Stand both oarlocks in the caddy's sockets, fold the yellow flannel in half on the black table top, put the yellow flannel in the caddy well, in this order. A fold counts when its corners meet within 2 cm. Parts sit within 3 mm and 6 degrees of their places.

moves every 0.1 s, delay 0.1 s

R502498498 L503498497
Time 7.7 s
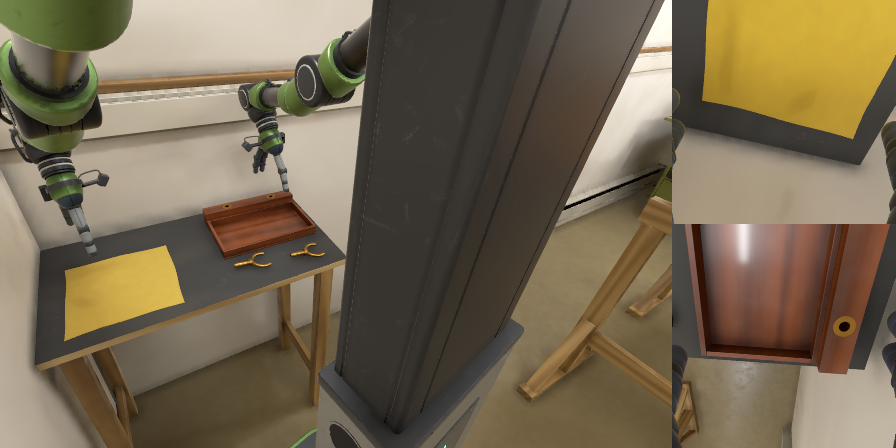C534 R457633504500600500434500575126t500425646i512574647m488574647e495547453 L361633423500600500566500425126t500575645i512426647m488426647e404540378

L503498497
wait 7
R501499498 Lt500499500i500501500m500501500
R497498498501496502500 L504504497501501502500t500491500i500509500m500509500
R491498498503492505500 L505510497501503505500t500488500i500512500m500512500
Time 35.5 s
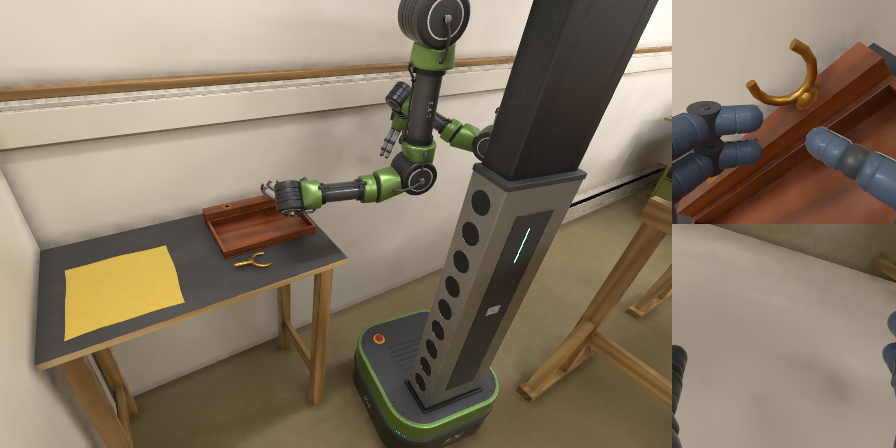C534 R564641596494599510439505421126t500425646i512574647m488574647e630606534 L459651507451530582568572515025t500522629i512480630m488480630e557610481

L503500478478511505500
L503500477479511505500
L504501477479512505500
L504501476479512504500
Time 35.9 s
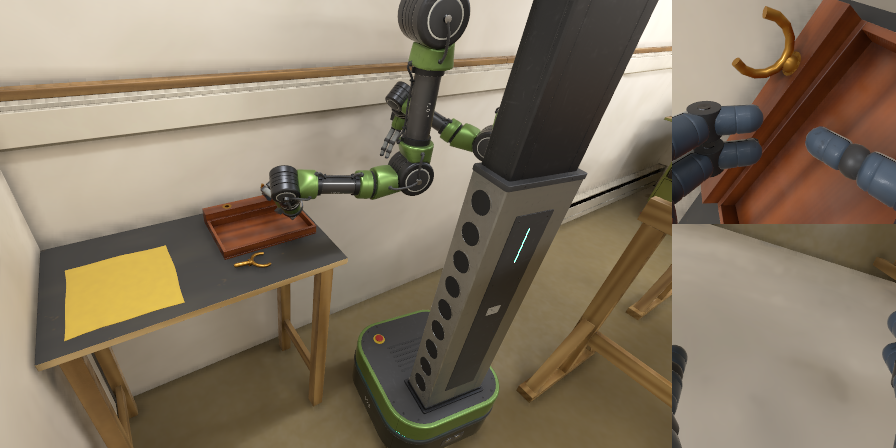C534 R564641596494599510439505421126t500425646i512574647m488574647e630606534 L460651499458546578563577488025t500522629i512480630m488480630e555610480

L504503476479512504500
L503503476479513503500
L503504475479513503500
L502504474479514502500
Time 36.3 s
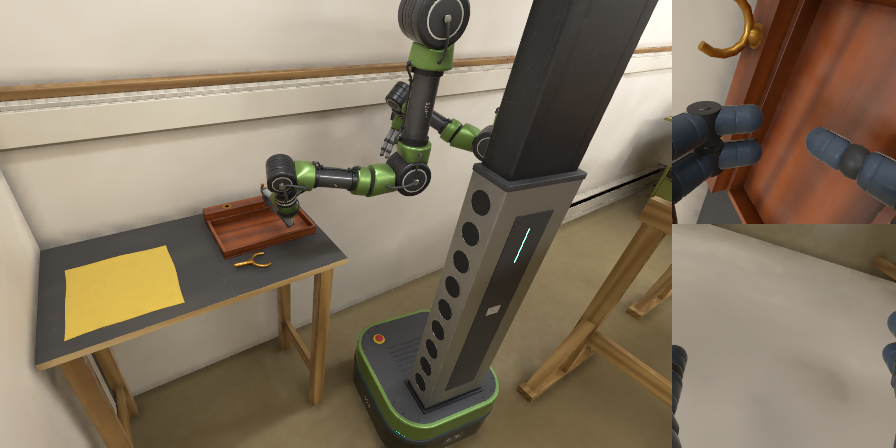C534 R564641596494599510439505421126t500425646i512574647m488574647e630606534 L460653491466562571555574461025t500522629i512480630m488480630e553610480

L502506473479514502500
L502506473479514501500
L502506472479513500500
L501506471479513500500
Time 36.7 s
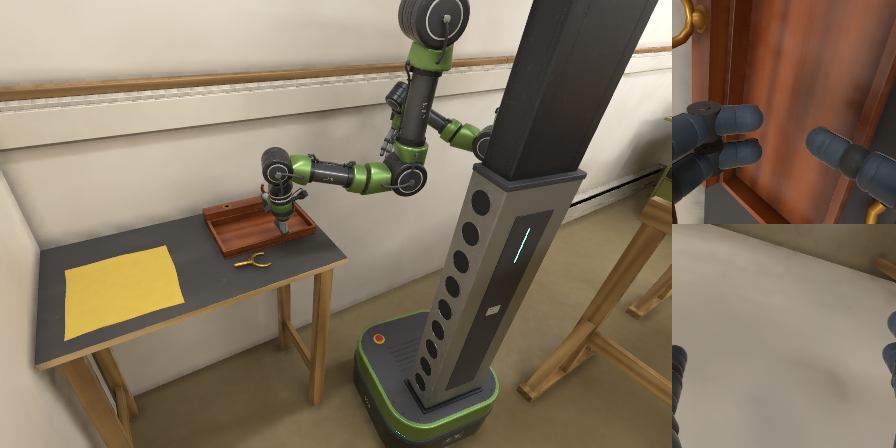C534 R564641596494599510439505421126t500425646i512574647m488574647e630606534 L461655482475577559545563437025t500522629i512480630m488480630e551610479

L500506470479513499500
L500506469479514498500
L499506468479514498500
L499506467479514497500
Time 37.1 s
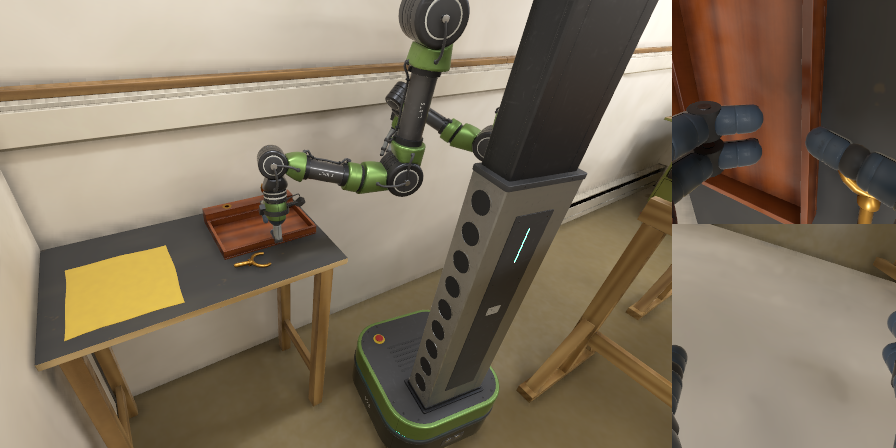C534 R564641596494599510439505421126t500425646i512574647m488574647e630606534 L460658472483589542533546417025t500522629i512480630m488480630e548610478

L499505467479513497500
L498503467479513497500
L498502467479512496500
L497501467480512496500
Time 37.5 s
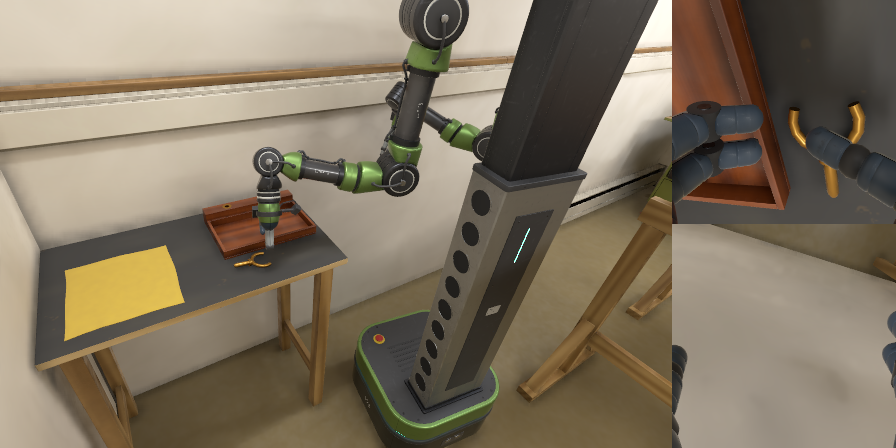C534 R564641596494599510439505421126t500425646i512574647m488574647e630606534 L459660460491597522520524405025t500522629i512480630m488480630e546610478

L498500471482510496500
L498500477486508497500
L500500486491505499500
hold
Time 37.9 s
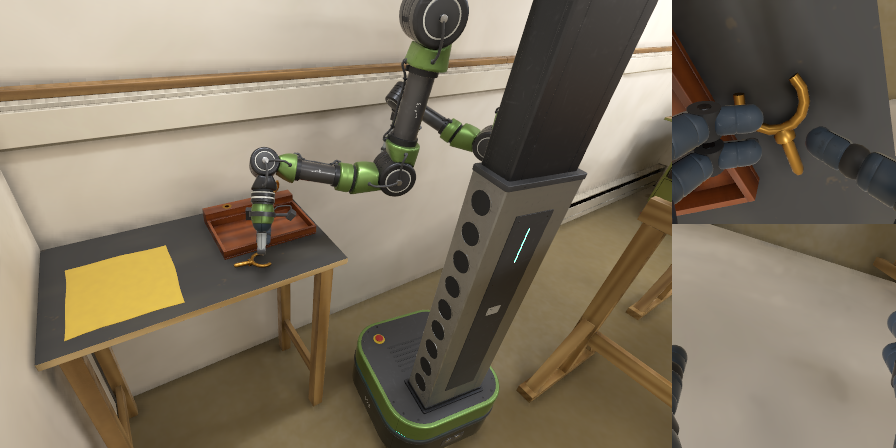C534 R564641596494599510439505421126t500425646i512574647m488574647e630606534 L457661451496600504510504401025t500522629i512480630m488480630e544610478

hold
hold
L501499500500500500500
hold
L500504499
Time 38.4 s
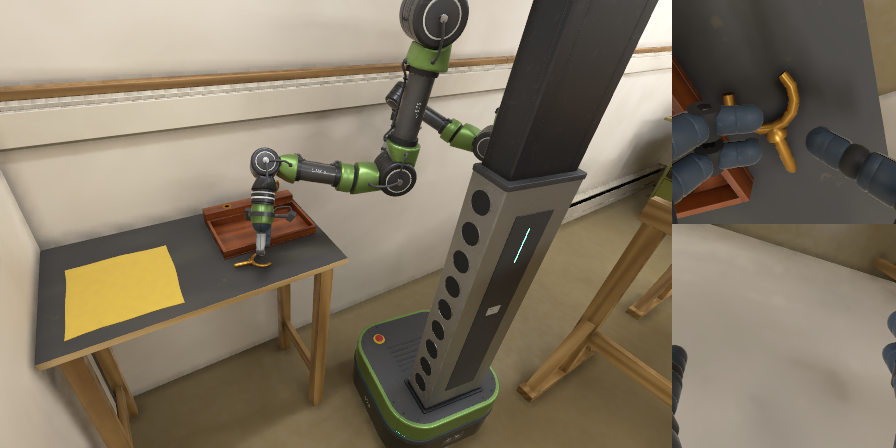C534 R564641596494599510439505421126t500425646i512574647m488574647e630606534 L457661450496600501508502400025t500522629i512480630m488480630e544610478

L499514498
L498523497500499500500
L497528497
L498527498
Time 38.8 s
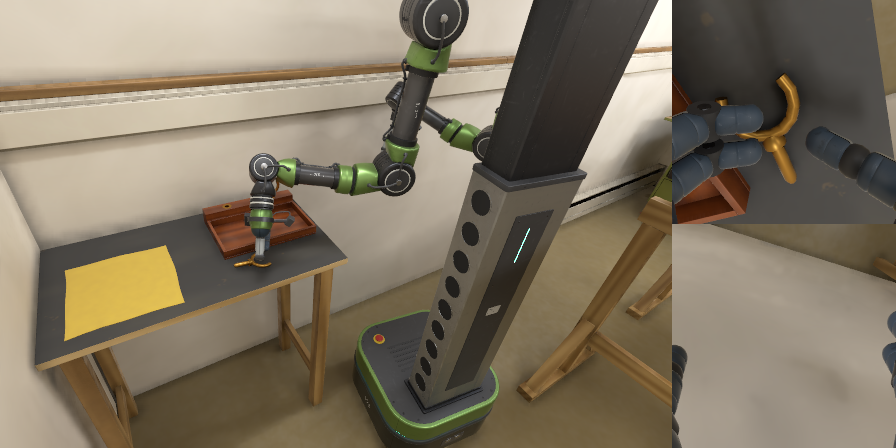C534 R564641596494599510439505421126t500425646i512574647m488574647e630606534 L457666449496600501509502400025t500522629i512480630m488480630e543610478

L499523498
L500518499
L501515499
L501512500
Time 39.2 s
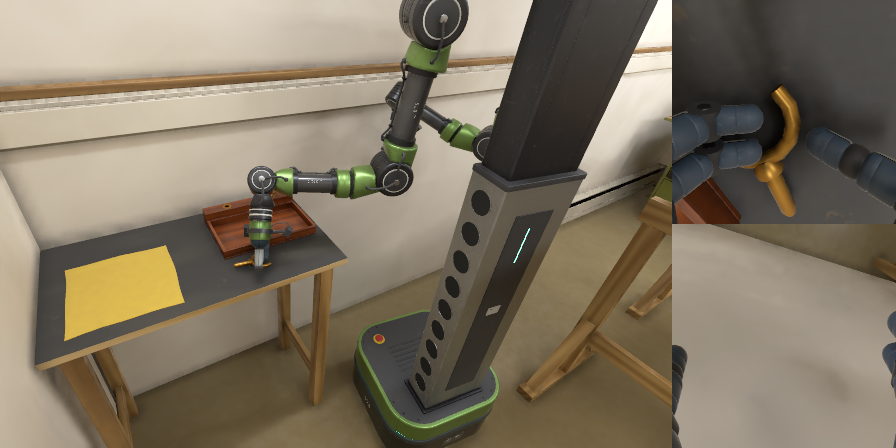C534 R564641596494599510439505421126t500425646i512574647m488574647e630606534 L456674449496600501509501400025t500522629i512480630m488480630e542610478

hold
hold
hold
Lt500501502
hold
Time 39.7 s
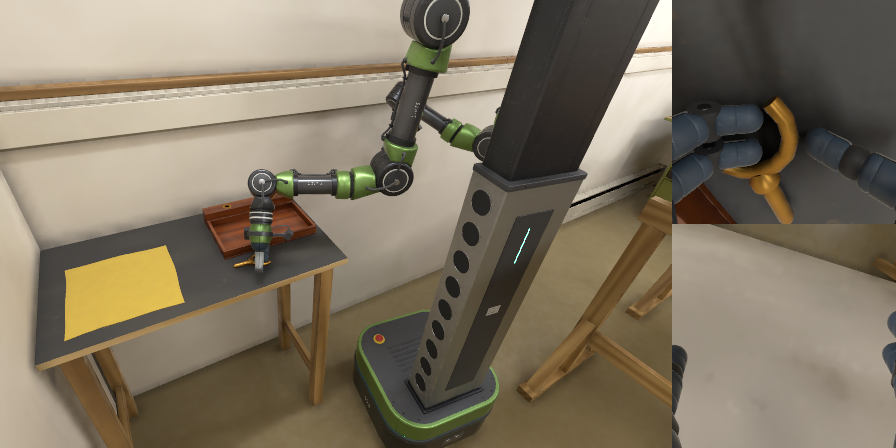C534 R564641596494599510439504421126t500425646i512574647m488574647e629606534 L456675449496600501509501400024t500521628i512480630m488480630e542610478

Lt500498502i500504500m500503500
Lt500497501i500505500m500504500
Lt500497501m500504500
Lt500496501i500505500m500504500
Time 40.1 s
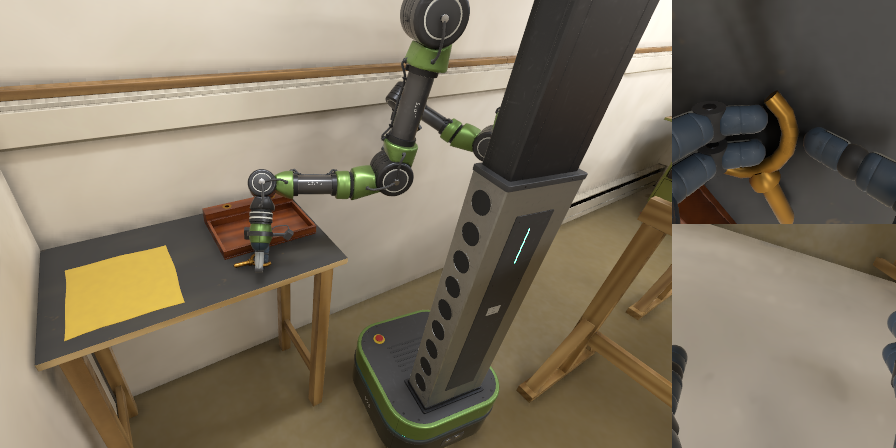C534 R564641596494599510439504421126t500425646i512574647m488574647e629606534 L456675449496600500509501400020t500520628i512483630m488483630e542610478

Li500505500m500504500
Li500505500m500500501
Lt500496501i500505500m500499500
Li500505500
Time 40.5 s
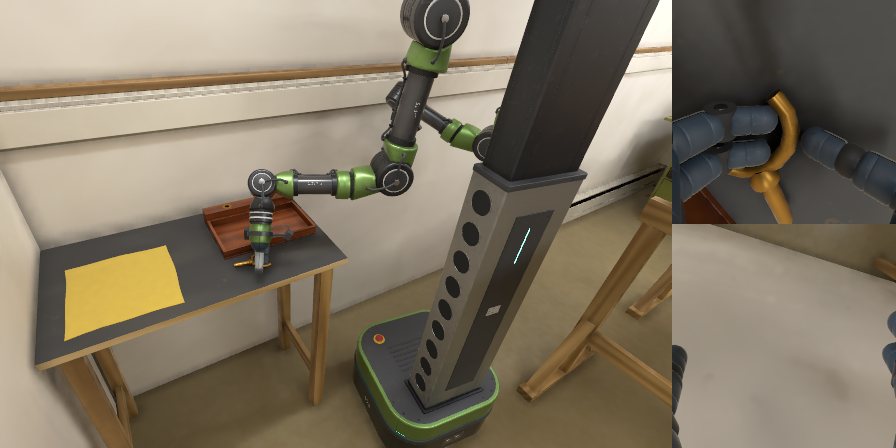C534 R564640596494599511439504421126t500425646i512574647m488574647e629606534 L456675448496600500509501400015t500518629i512488631m488485631e542610478

Lt500496501i500499500
Lt500496500i500499500
Lt500495500
hold
Lt500499500i500502499m500501500
Lt500495497i500506497m500505498
Lt500491494i500509495m500509496
Lt500489493i500509495
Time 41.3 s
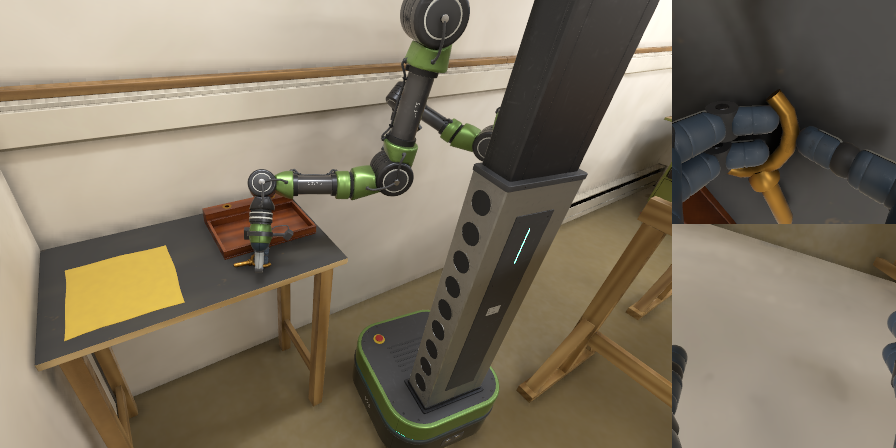C534 R565640596494599511439504421126t500425646i512574647m488574647e629606534 L456675448496600500509501400012t500516629i512489630m488485630e542610478

L501502501i500508496
L501495501t500490496
L501486501
L501470501
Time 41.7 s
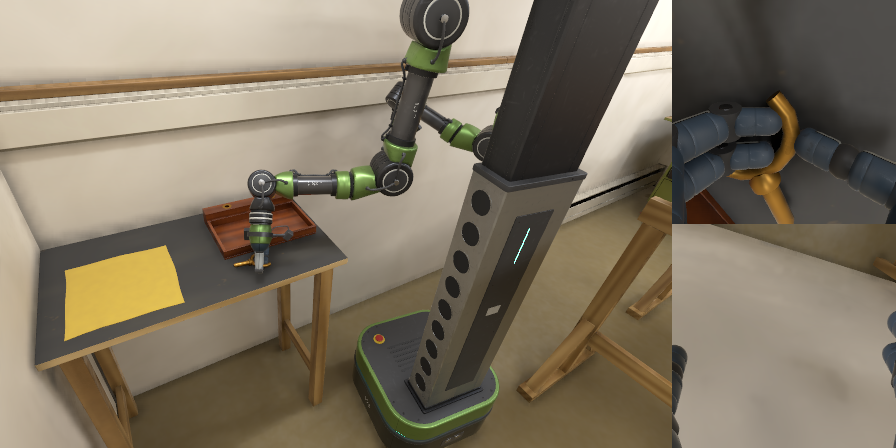C534 R564641596494599511439505421126t500425646i512574647m488574647e629606534 L456675449496600501509501400008t500514627i512490629m488487629e542610478

L501457501501500500500t500491495
L497451504505497502500
L492455508510494503500t500492496i500510495m500508496
L487468513515491504500
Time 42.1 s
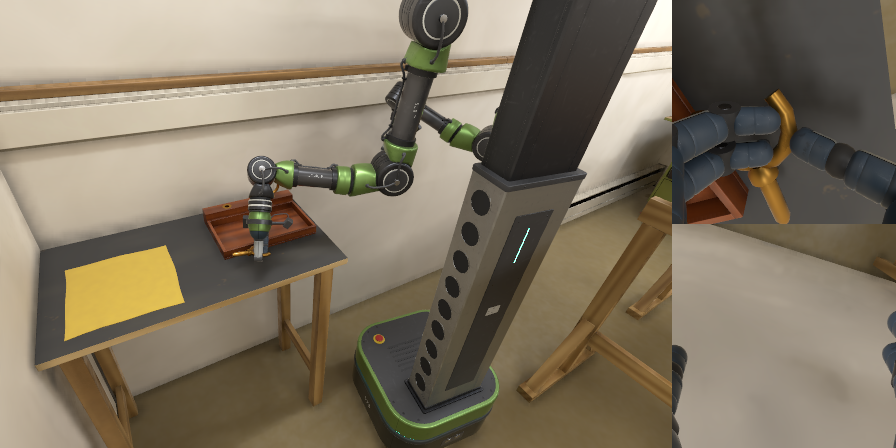C534 R564640596494599510439505421126t500425646i512574647m488574647e630606534 L456664450496600502510503400007t500512627i512490631m488487630e542610478

L484482517518489504500
L484492518520487503500i500511494
L485496518521487503500
L487497518521486503500
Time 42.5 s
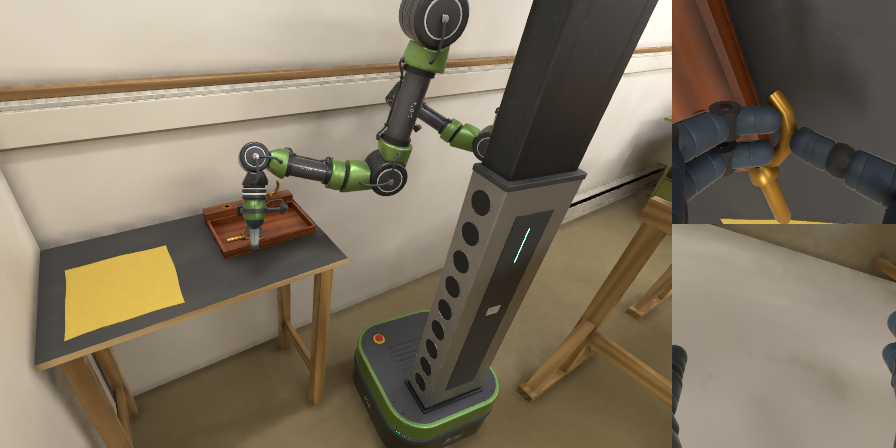C534 R564641596494599510439505421126t500425646i512574647m488574647e630606534 L451656455491598520521521405006t500512627i512490631m488487630e537609476

L489497517521486504500
L490497518520486503500
L490496517520486503500
L491496518521486502500t500493497i500511493m500508494
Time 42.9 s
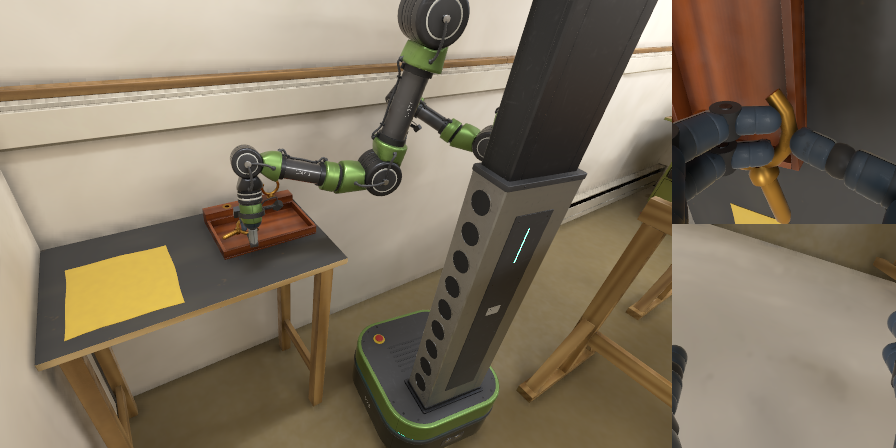C534 R564640596494599510439505421126t500425646i512574647m488574647e630606534 L446655462483590540534544417006t500512627i512490631m488487630e533609475

L491496517521486501500
L492495518521486501500
L492495518521487500500
L492494519522487500500
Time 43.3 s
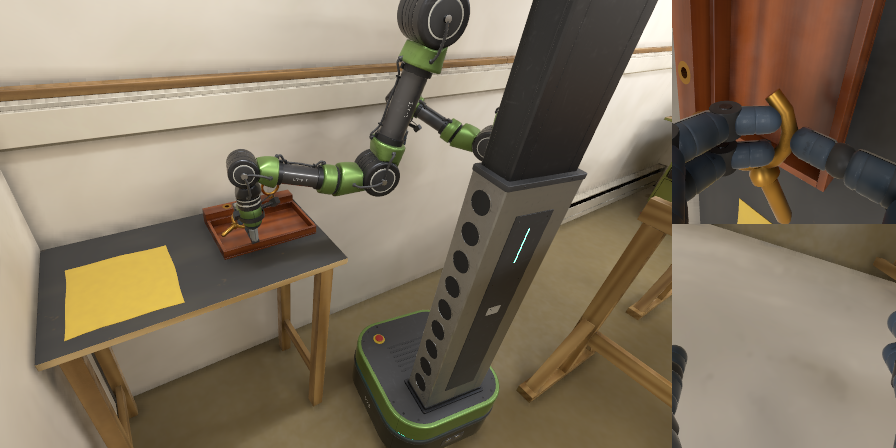C534 R564641596494599510439505421126t500425646i512574647m488574647e630606534 L443654469475578557546561436007t500512627i512490631m488487630e531608473

L492494520522487500500
L492493520522487499500
L492493520522488499500
L491492521522489499500
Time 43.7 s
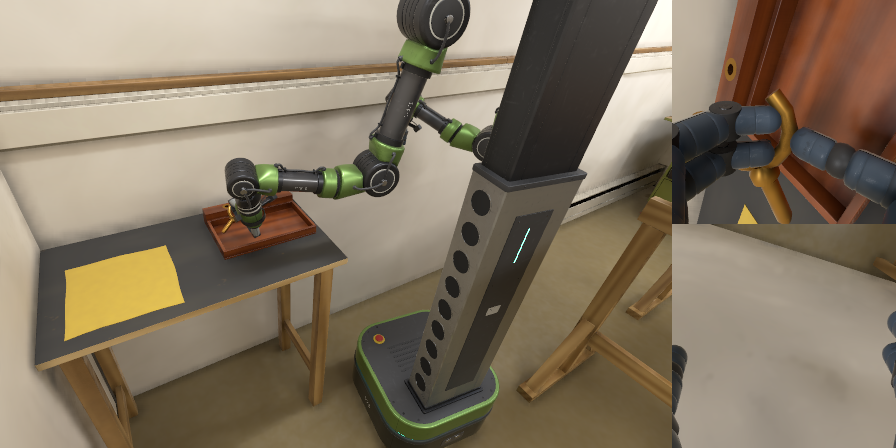C534 R564641596494599510439505421126t500425646i512574647m488574647e630606534 L440652476466563570555573461007t500512627i512490631m488487630e531608472

L491492521522489498500
L491491522522489498500
L491490522523489497500t500493498i500511492m500509494
L490490522523489497500
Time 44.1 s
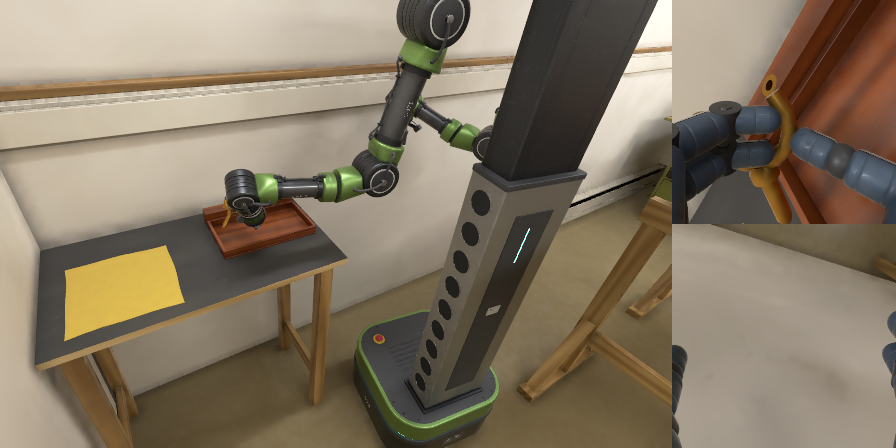C534 R564641596494599510439505421126t500425646i512574647m488574647e630606534 L436650484458545579561578488007t500512627i512490631m488487630e530608471

L490490522523490497500
L490490522523490496500
L490490522523491496500
L489490522522491495500
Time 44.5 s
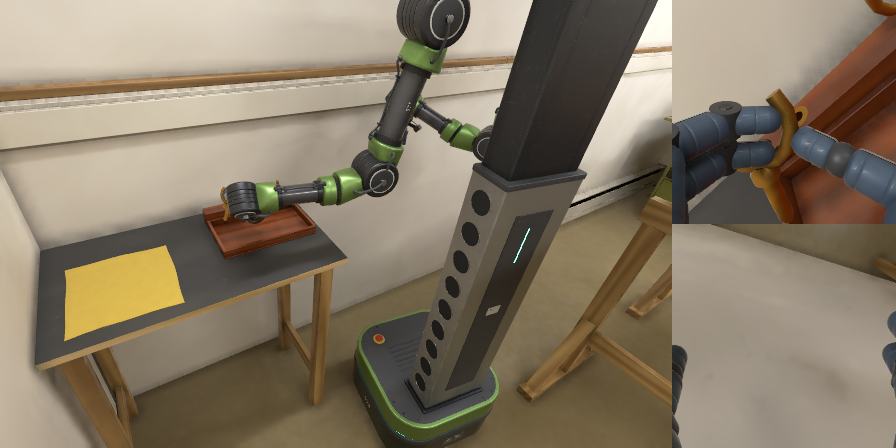C534 R564641596494599510439505421126t500425646i512574647m488574647e630606534 L433646492450527583565574515007t500513628i512490631m488488630e530608472

L489491522522491495500
L488492522522491494500
L489493522523491493500
L489493521522491493500
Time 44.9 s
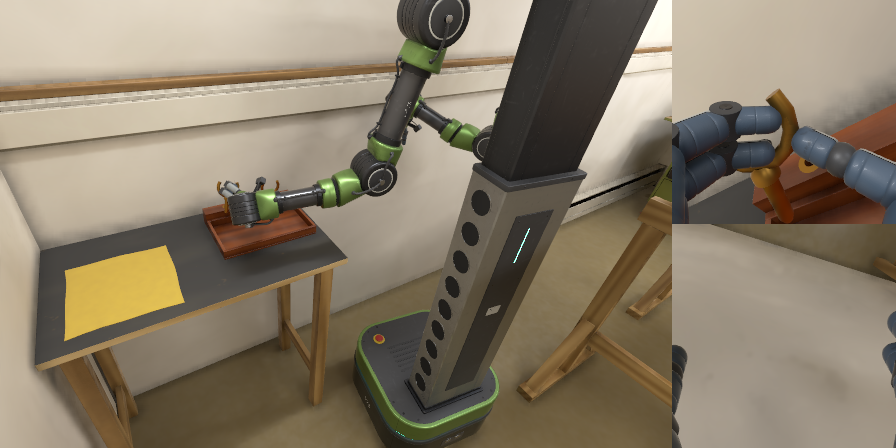C534 R564641596494599510439505421126t500425646i512574647m488574647e630606534 L429643499443510581567562540007t500513628i512490631m488488630e529608472

L489494520521491493500
L491495517518492494500
L493497514514494495500
L496497508509497497500
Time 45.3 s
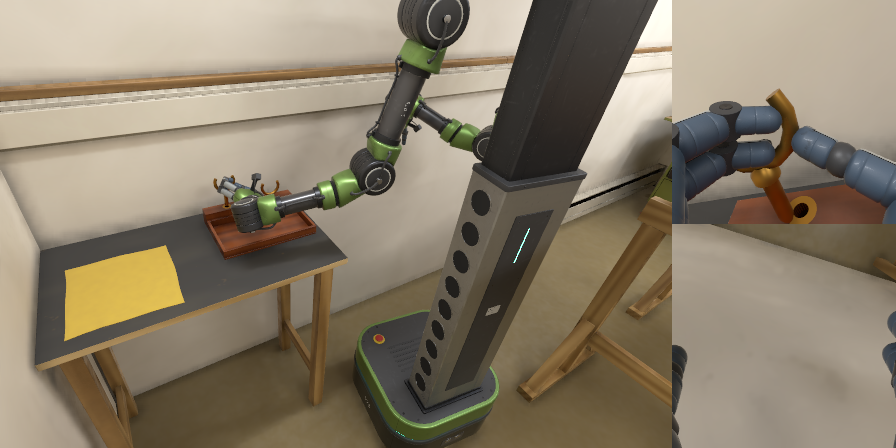C534 R564641596494599510439505421126t500425646i512574647m488574647e630606534 L425641506435496576567544560007t500513628i512490631m488488630e528607473

hold
hold
hold
hold
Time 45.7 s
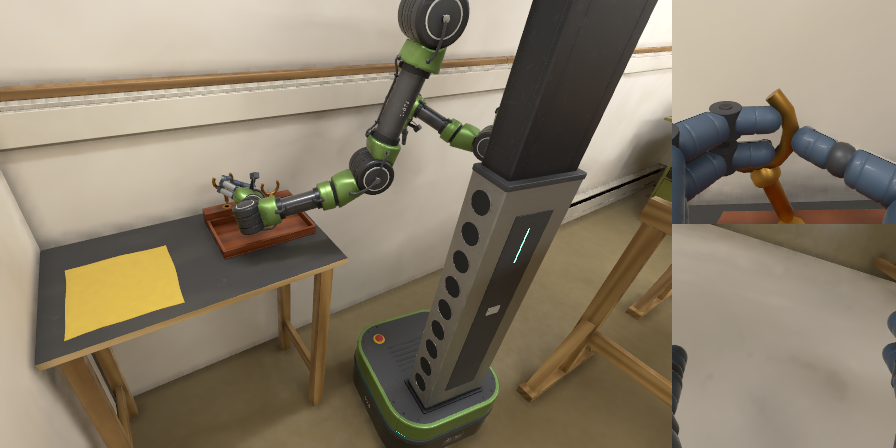C534 R564641596494599511439505421126t500425646i512574647m488574647e630606534 L423641509433493574567537565007t500513628i512490631m488488630e528607474

hold
hold
L502498500
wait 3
L501501499499502500500
L501503498498505500500
L500504497498506500500
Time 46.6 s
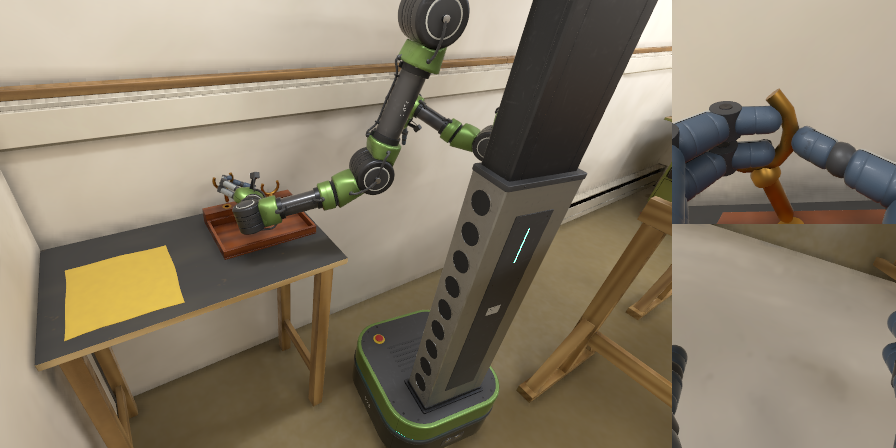C534 R564641596494599510439505421126t500425646i512574647m488574647e630606534 L423641509433493574567537564007t500513628i512490631m488488630e528607474

L501505497498506501500
L501507499499504500500
L502510500499503500500t500493497i500512491
L502513500
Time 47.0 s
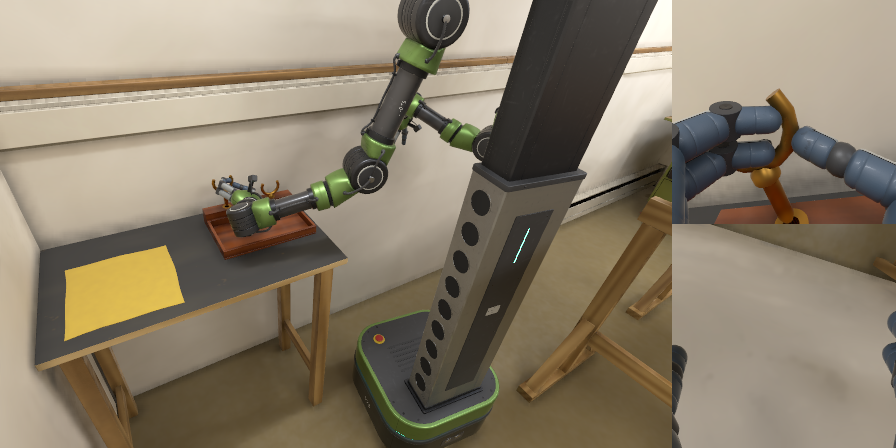C534 R564641596494599510439505421126t500425646i512574647m488574647e630606534 L423643508438494578571539559007t500513628i512490631m488488630e523606472

L502515500
L502517499
L502519499
L501519499
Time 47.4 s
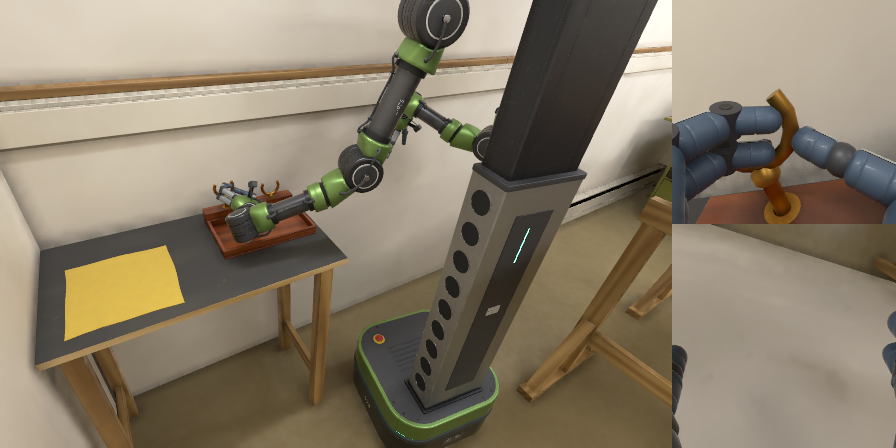C534 R564641596494599510439504421126t500425646i512574647m488574647e630606534 L424648508439495579572538558007t500513628i512490631m488488630e520605472

L501518499
L502513500
hold
hold
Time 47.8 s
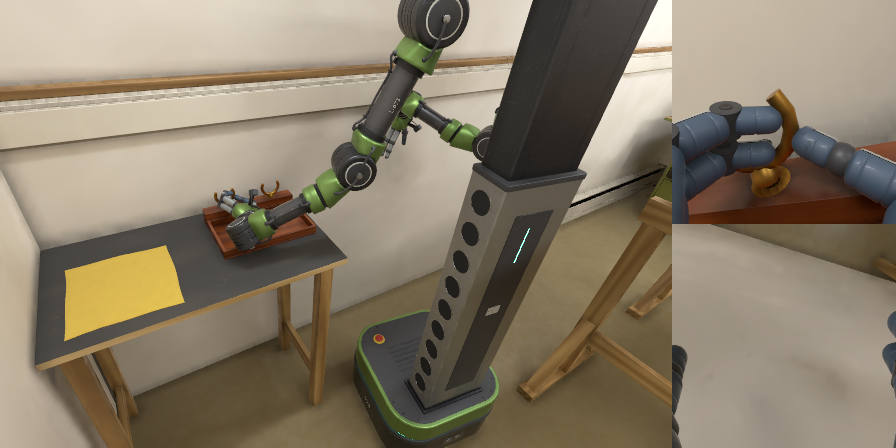C534 R564641596494599510439505421126t500425646i512574647m488574647e630606534 L424654508439494579572538558007t500513628i512490631m488488630e515603470

hold
hold
Lt500496499i500506496m500505497
Lt500501500i500501500m500501500
Lt500502500i500498500m500499500
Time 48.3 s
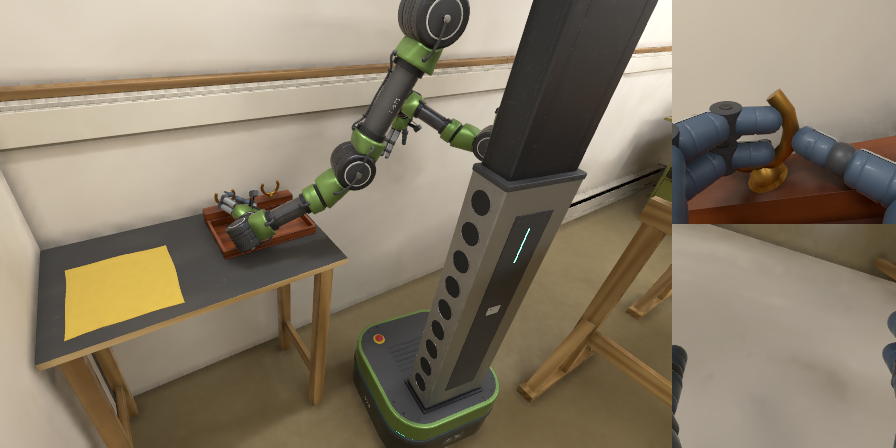C534 R564641596494599510439505421126t500425646i512574647m488574647e630606534 L424655508439495579572539558007t500514628i512490631m488488630e515603470

Lt500503500i500497500m500497500
Lt500504500i500496500m500496500
Lt500504500i500496500m500495500
Lt500504500
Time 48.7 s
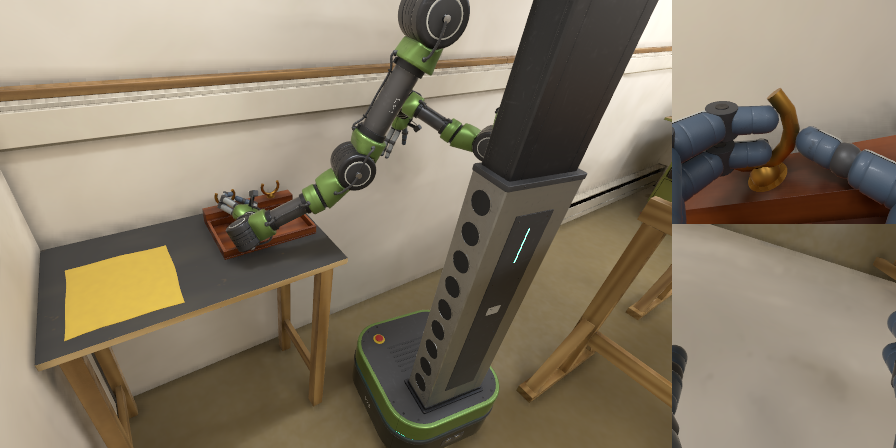C534 R564641596494599510439505421126t500425646i512574647m488574647e630606534 L424655508439495579572538558013t500516629i512488631m488485630e515603470

hold
Lt500503500
hold
L504499496
L508497489
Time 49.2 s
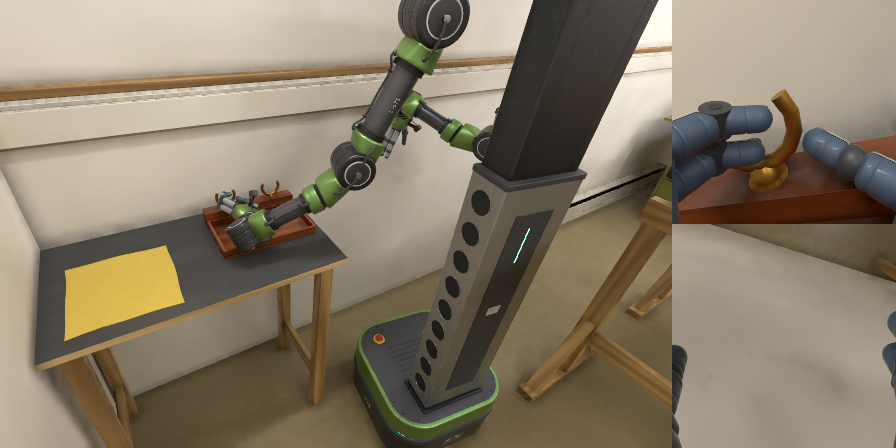C534 R564641596494599511439505421126t500425646i512574647m488574647e630606534 L424655508439495579572538558019t500520628i512485631m488482631e515603470

L512496482
L514494479t500499501i500497500
L512495482
L508496489
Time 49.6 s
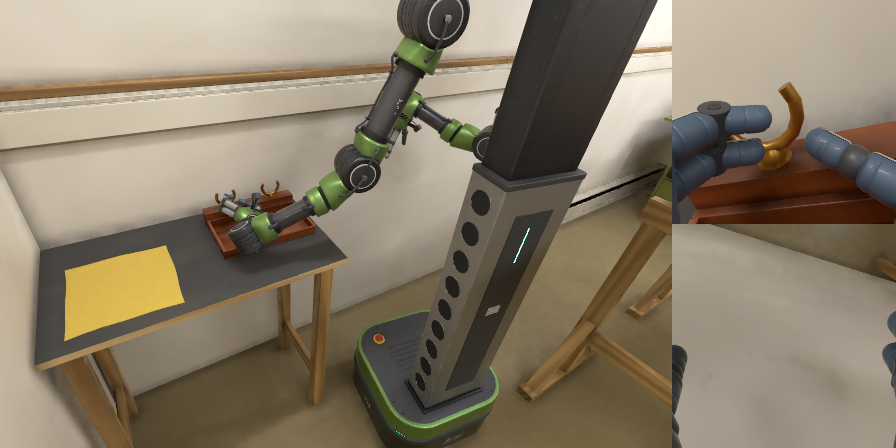C534 R564641596494599510439505421126t500425646i512574647m488574647e630606534 L427654503439495579572538558021t500521629i512484631m488482631e518604469

hold
hold
hold
hold
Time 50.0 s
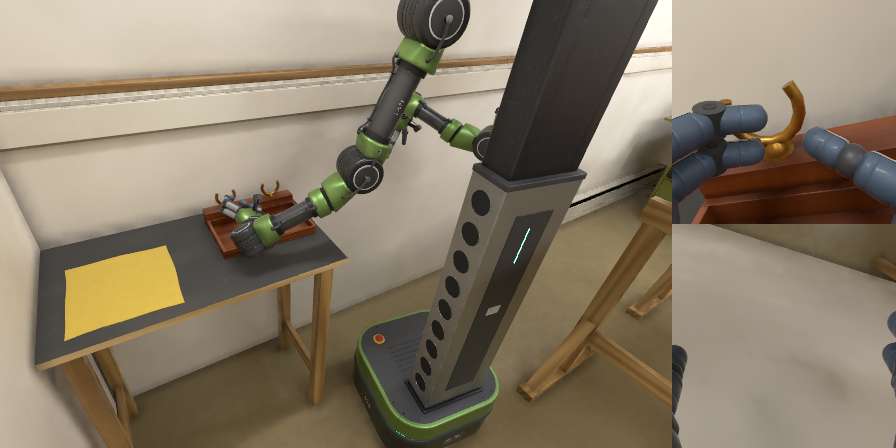C534 R564641596494599510439505421126t500425646i512574647m488574647e630606534 L428654501439495579572538558021t500520629i512482631m488482631e520605469

R503499497 L506489492
R504499495501500501500 L512479485
R505500493501499502500 L523469481498497498500
R505500492 L532463483496495496500
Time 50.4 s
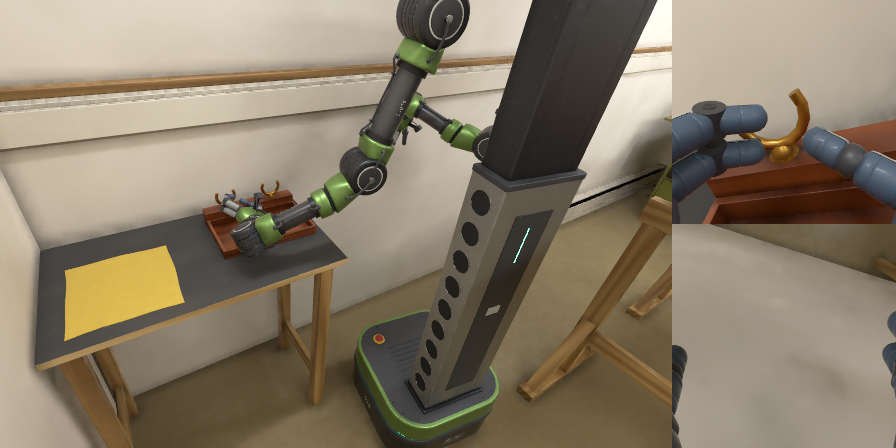C534 R565641595493599511439505421126t500425646i512574647m488574647e630607533 L430650498439495579572539558021t500520629i512482631m488482631e522605469

R505500492501499502500 L539463495493492492500
R505500492 L542463508490491488500
R505500492501499502500 L542465521489490485500
R504500492 L540465528489491484500
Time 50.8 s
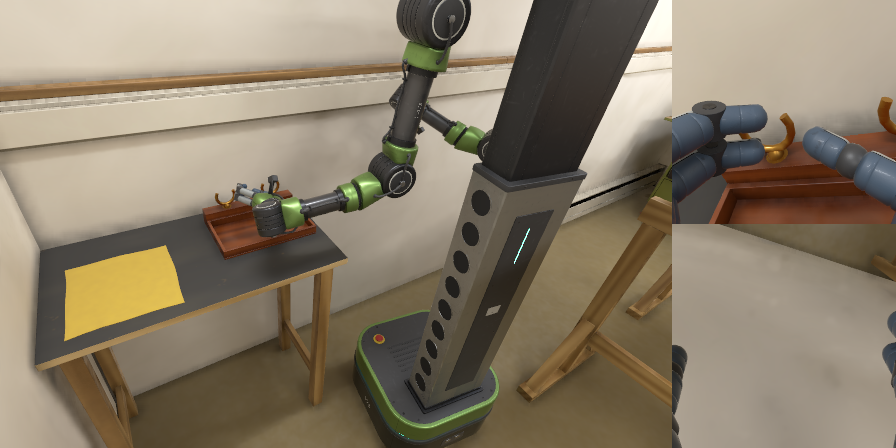C534 R566641593491599512440504420126t500425646i512574647m488574647e633607531 L441639496433509573571537560021t500520629i512482631m488482631e542610475

R504499491502498502500 L538467533490492482500
R504499490 L536468535491493482500
R504498490502498501500 L535471536491493481500
R504499490502498502500 L534475536491494481500
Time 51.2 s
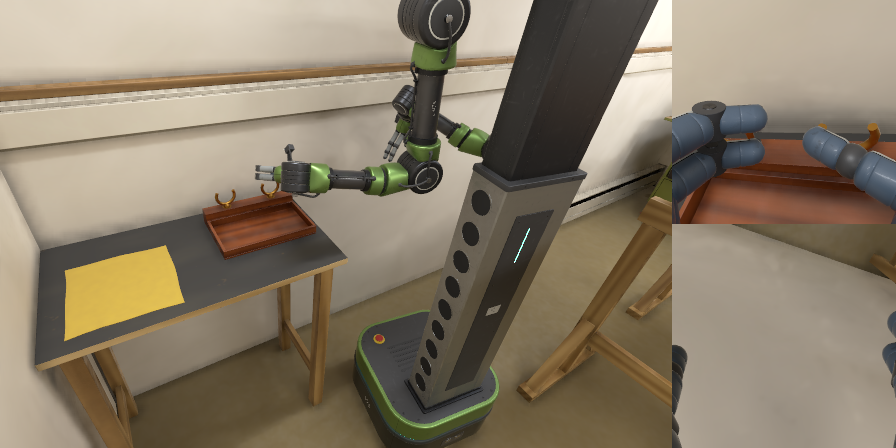C534 R567641590489598514441505419126t500425646i512574647m488574647e636608529 L454629506430533564572531563021t500520629i512482631m488482631e562609482

R505499490502498502500 L534479537491495480500
R504499490502498502500 L533482538491495480500
R502499492502498501500 L533485539490495480500
R501499495502498500500 L533488540490495481500
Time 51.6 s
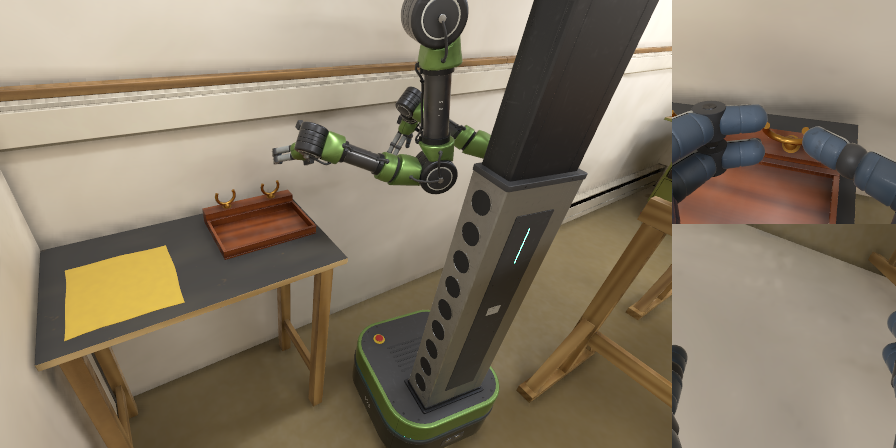C534 R568640587487598516443506418126t500425646i512574647m488574647e639609527 L465622518436555554573522564021t500520629i512482631m488482631e571608480

R499499499501498499500 L535491543489495481500
R497499501501498499500 L536494546489495481500
R496499502 L537496549489496482500
R496500502501499499500 L537497549490496483500
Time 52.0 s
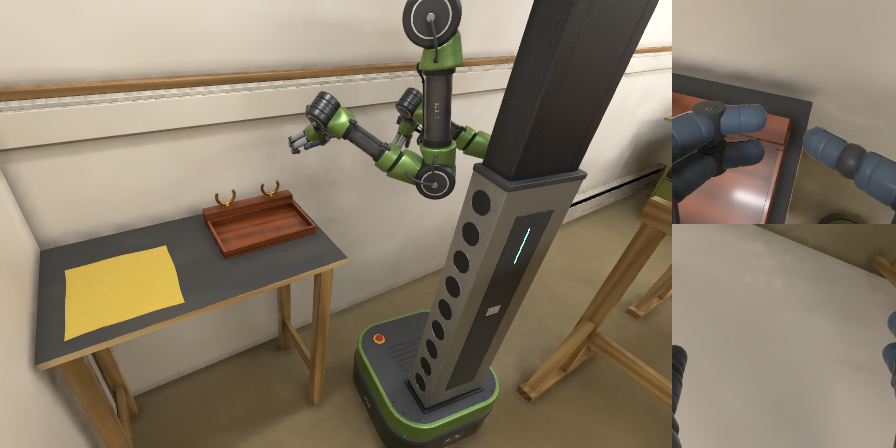C534 R567640587488598517445507417126t500425646i512574647m488574647e639609526 L478620532447575541573516566021t500520629i512482631m488482631e571608473

R497500502501499498500 L532498543492497487500
R497500502 L526499533494497490500
R498499501500499499500 L517500520
L509499509
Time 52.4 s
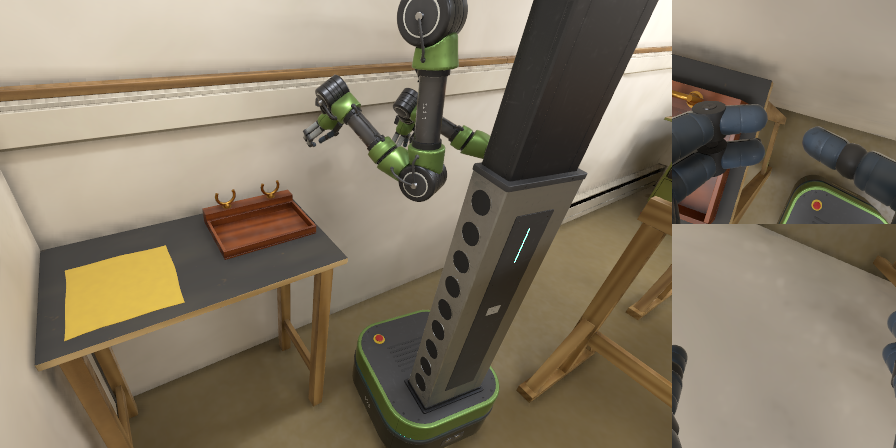C534 R565640588490598517446509416126t500425646i512574647m488574647e638609527 L488620545457585530572513568021t500520629i512482631m488482631e562609470

R501499499500499500500
hold
hold
hold
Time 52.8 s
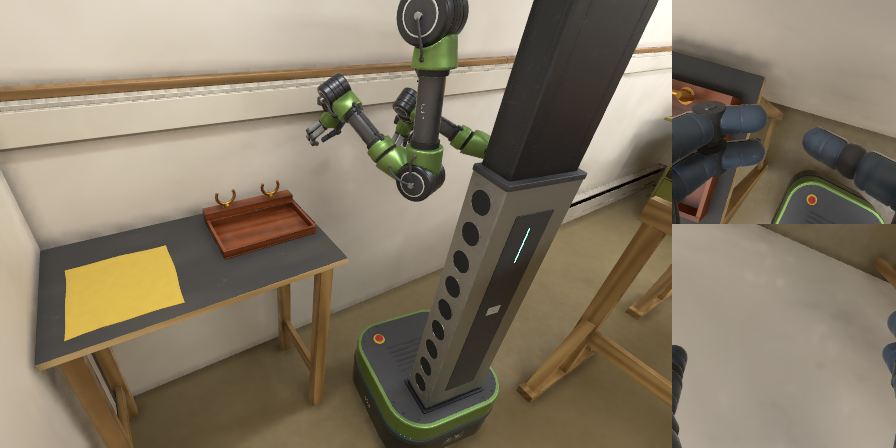C534 R565640587490598517447509416126t500425646i512574647m488574647e637609527 L490620547458586530572512568021t500520629i512482631m488482631e561609470

hold
hold
R501499500 L500500499
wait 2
R501500500
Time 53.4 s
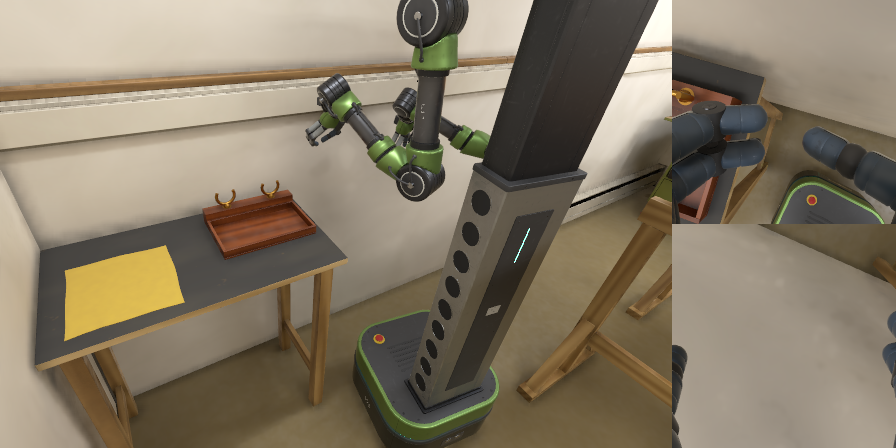C534 R565640588490598517447509416126t500425646i512574647m488574647e637609527 L489620547458586530572512568021t500520629i512482631m488482631e561609471

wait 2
Lt500502503i500498502m500498502
Lt500514512i500486511m500486511
Lt500534518i500466517m500466517
Lt500547514i500456514m500457514
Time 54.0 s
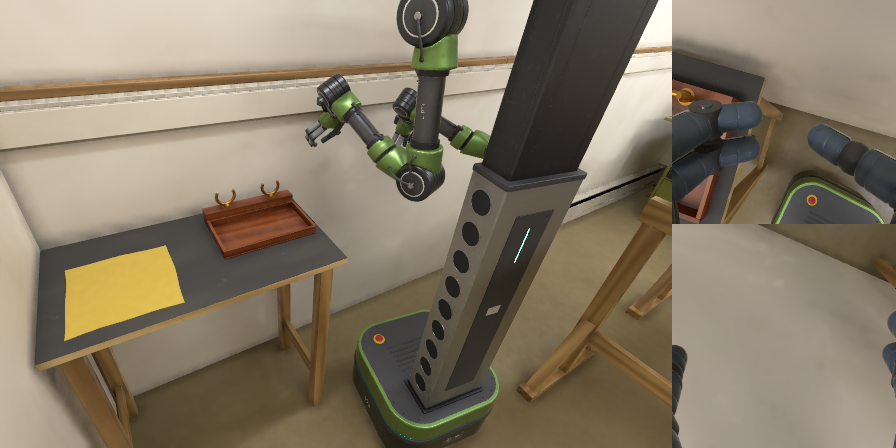C534 R565640588490598517447509416126t500425646i512574647m488574647e637609527 L489620547458586530572512568035t500527637i512475638m488475637e561609471

Lt500541505i500461506m500462506
Lt500524499
Lt500511498i500486498m500487499
Lm500492499
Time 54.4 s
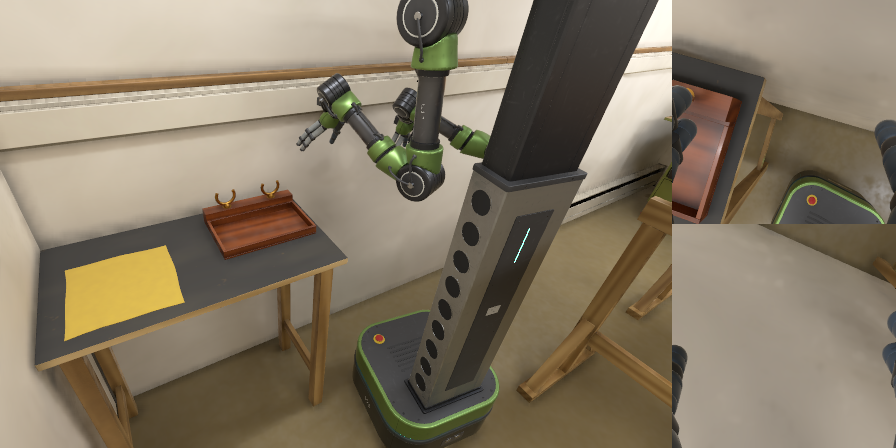C534 R565640588490598517447509416126t500425646i512574647m488574647e637609527 L489620547458586530572512568123t500572646i512431648m488432648e561609471

hold
B498502501
B492507503
B484514506
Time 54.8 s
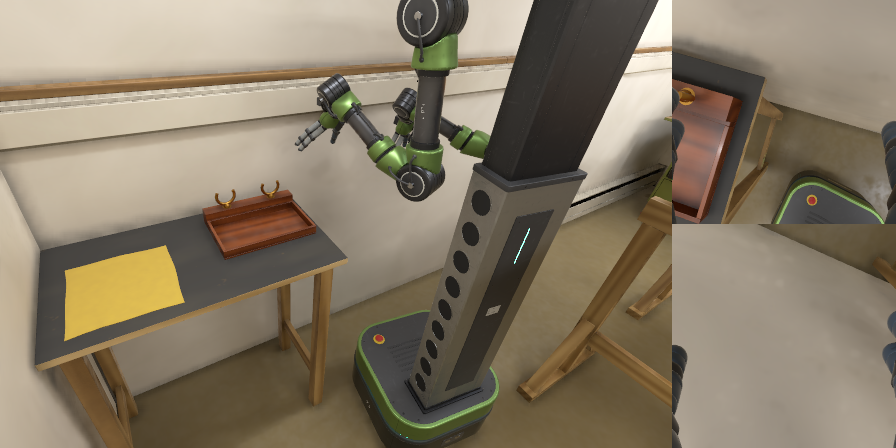C534 R565641587489598517447509416126t500425646i512574647m488574647e637609527 L489620546458586530572512568126t500575646i512426647m488425647e560609470

B475521509
B467528512
B459535515
L499500497 B454540517
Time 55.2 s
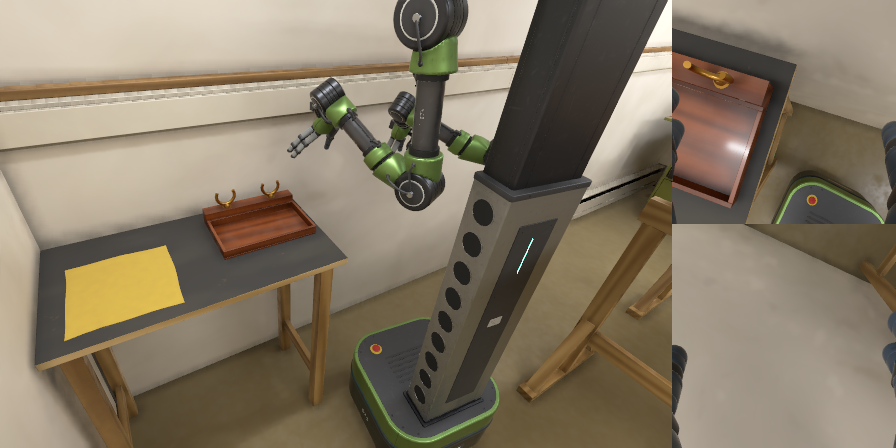C534 R558641572489598517449509414126t500425646i512574647m488574647e633609516 L483620529457586528570512570126t500575646i512426647m488425647e557609457

R499499499 B450543518
B448544519
B446545520
B447545520
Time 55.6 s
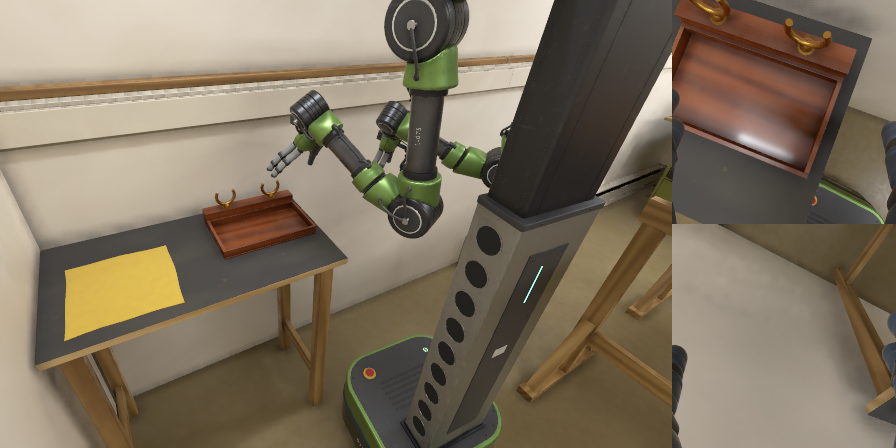C534 R544640543488598516454509412126t500425646i512574647m488574647e622609492 L472620496456586526567512574126t500575646i512426647m488425647e550609430

B449543518
B453540517
B457536516
B464531513
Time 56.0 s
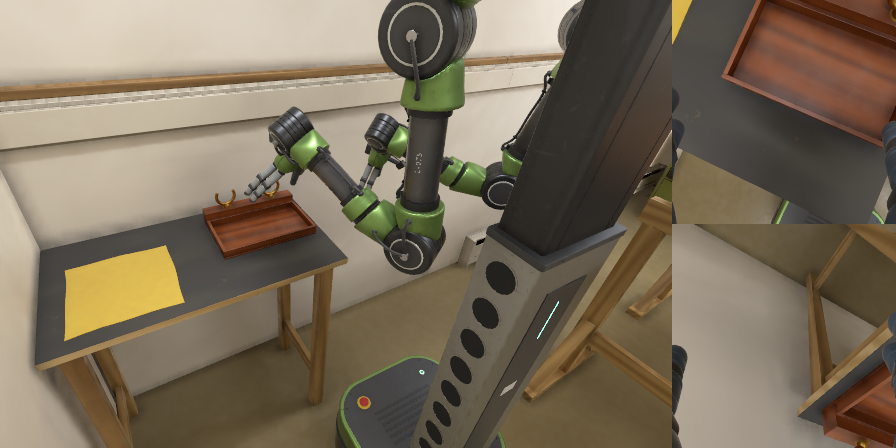C534 R533640514487598516458509410126t500425646i512574647m488574647e613609467 L463620463455586524563512577126t500575646i512426647m488425647e545609401

B472524510
B481517507
B489509504
B497505505
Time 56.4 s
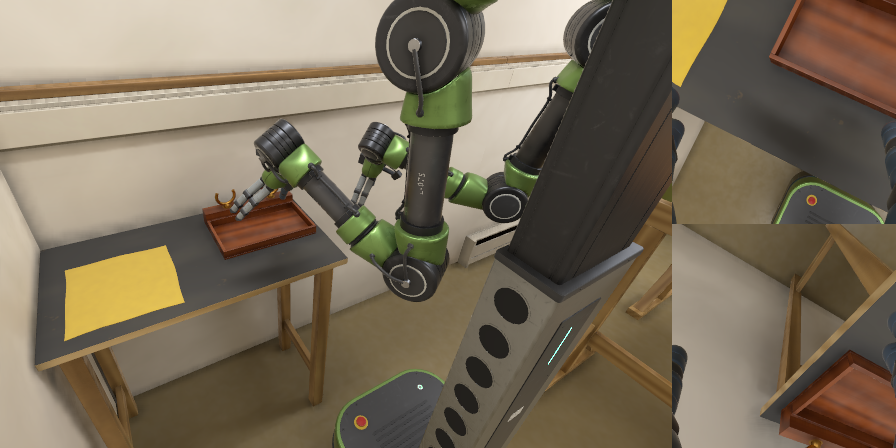C534 R528640498487598516461510408126t500425646i512574647m488574647e609609451 L459620445454586523561512579126t500575646i512426647m488425647e542609383

B504511514
B509523528
B513537543
B516547555
